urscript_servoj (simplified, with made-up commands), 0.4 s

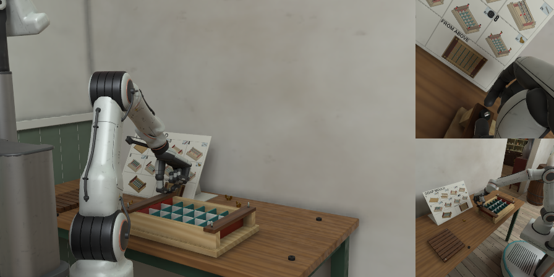R joints -26 16 100 -38 42 35, 649 251 83, -5 0 -100, 100 -3 -5, 13, tips 25 42 155, 25 91 156, 9 63 94, -14 60 83, -32 59 75. Torso joints 400. Base. Camera -652 -774 558, 83 54 -16, 54 -84 -2
servoj([-0.4604, 0.2858, 1.7456, -0.6550, 0.7263, 0.6175])
rq_move(230)
set_thumb([0.025, 0.042, 0.155])
set_index([0.025, 0.091, 0.156])
set_middle([0.009, 0.063, 0.094])
set_ring([-0.014, 0.060, 0.083])
set_little([-0.032, 0.059, 0.075])
set_torso([0.400])
set_base([0.000, 0.000, 0.0000])

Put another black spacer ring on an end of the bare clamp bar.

servoj([-0.4555, 0.2693, 1.7243, -0.6402, 0.7641, 0.5729])
rq_move(227)
set_index([0.024, 0.092, 0.156])
set_middle([0.009, 0.062, 0.105])
set_ring([-0.014, 0.058, 0.091])
set_little([-0.031, 0.056, 0.082])
set_base([0.000, 0.000, 0.0001])
